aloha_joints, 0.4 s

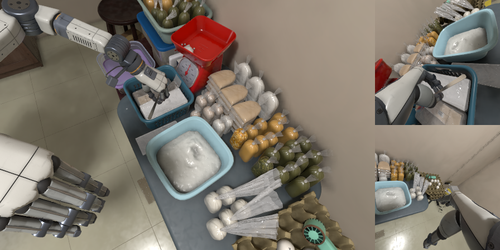R joints 130 -5 -86 53 -90 95 -122, 478 80 431, 0 0 -100, 100 0 0, 96, tips 15 -12 123, 21 106 124, 4 106 125, -13 107 122, -28 104 102. L joints 35 92 -48 92 89 -40 4, 433 461 89, 0 0 -100, -100 -3 0, 3, tips 15 -38 124, 23 -56 125, 6 -55 125, -10 -43 56, -22 -42 51. Torso joints 399. Camera 652 69 712, -11 46 -88, 96 29 3
[0.604, 1.604, -0.833, 1.607, 1.549, -0.694, 0.064, 0.03, 0.015, -0.038, 0.124, 0.023, -0.056, 0.125, 0.006, -0.055, 0.125, -0.010, -0.043, 0.056, -0.022, -0.042, 0.051, 2.274, -0.082, -1.496, 0.920, -1.568, 1.662, -2.136, 1.00, 0.015, -0.012, 0.123, 0.021, 0.106, 0.124, 0.004, 0.106, 0.125, -0.013, 0.107, 0.122, -0.028, 0.104, 0.102, 0.399]

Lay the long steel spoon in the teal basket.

[0.605, 1.604, -0.833, 1.607, 1.549, -0.694, 0.064, 0.13, 0.015, -0.032, 0.124, 0.024, -0.063, 0.125, 0.006, -0.063, 0.125, -0.010, -0.041, 0.064, -0.021, -0.040, 0.056, 2.274, -0.082, -1.496, 0.920, -1.568, 1.662, -2.136, 1.00, 0.015, -0.012, 0.123, 0.021, 0.106, 0.124, 0.004, 0.106, 0.125, -0.013, 0.107, 0.122, -0.028, 0.104, 0.102, 0.399]
